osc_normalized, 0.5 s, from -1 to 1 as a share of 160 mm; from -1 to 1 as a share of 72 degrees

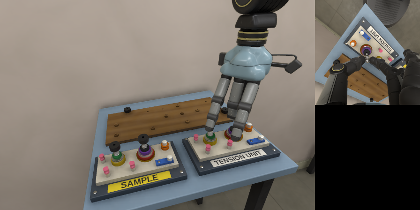R 449 -220 115, 1 5 -100, -12 99 5, 10, tips 0 -18 176, 30 106 171, 0 15 178, -30 108 170. Base. Camera 306 201 382, 64 -59 -50, -71 -70 -8

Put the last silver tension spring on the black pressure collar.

[-0.024, -0.001, -0.004, 0.000, 0.000, 0.000, 1.00, 0.000, 0.000, 0.000, 0.000, 0.000, 0.000, 0.000, 0.000, 0.000, 0.000, 0.000, 0.000, 0.000, 0.000, 0.000]
